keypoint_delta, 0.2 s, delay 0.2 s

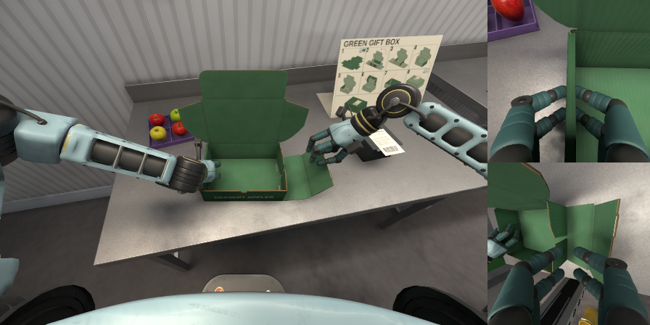R 209 425 331, -50 87 3, 87 50 1, 14, tips 19 -16 130, 19 14 130, -19 15 130, -19 -14 130. L -127 526 349, -1 81 59, 100 0 2, 3, tips 18 11 126, 19 -8 125, -19 -9 125, -19 11 126. Base. Head 0 54. Camera 563, 0 81 59, 100 0 0

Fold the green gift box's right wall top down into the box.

R605576514452450520457478520t500494500i500508501m500508501r500492501 L499505500495501498504501499t500490495i500518490m500518490r500477487 B500500500
